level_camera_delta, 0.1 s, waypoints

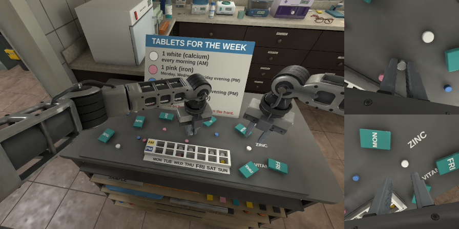R 265 419 296, 0 100 0, 82 0 -57, 31. L 73 482 361, 0 100 0, 97 0 23, 15. Base. Camera 508, 0 73 68, 100 0 0

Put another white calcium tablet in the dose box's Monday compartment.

R500500500500500499500 L500498500500501501497 B500500500
